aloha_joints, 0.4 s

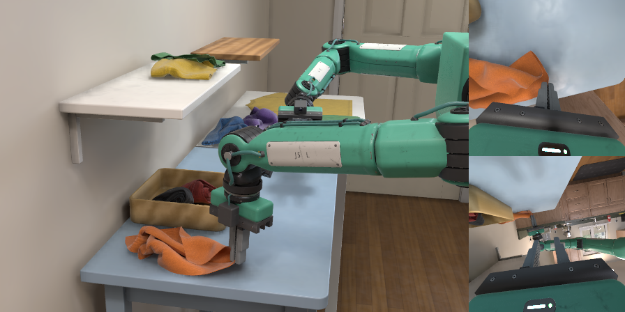R joints 88 33 -100 112 -36 16 -63, 486 104 954, -8 95 -30, -100 -8 1, 29. L joints 101 74 -111 98 92 -76 -95, 555 496 836, 5 -2 -100, -88 48 -5, 2. Torso joints 536. Base. Camera 376 1408 1328, 19 -93 -31, -98 -21 1
[1.759, 1.283, -1.929, 1.711, 1.598, -1.332, -1.656, 0.02, 1.541, 0.574, -1.746, 1.959, -0.621, 0.287, -1.102, 0.27, 0.536, 0.000, 0.000, 0.000]

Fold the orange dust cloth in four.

[1.821, 1.379, -1.881, 1.861, 1.594, -1.445, -1.517, 0.01, 1.540, 0.575, -1.745, 1.959, -0.621, 0.288, -1.102, 0.27, 0.536, 0.000, 0.000, 0.000]
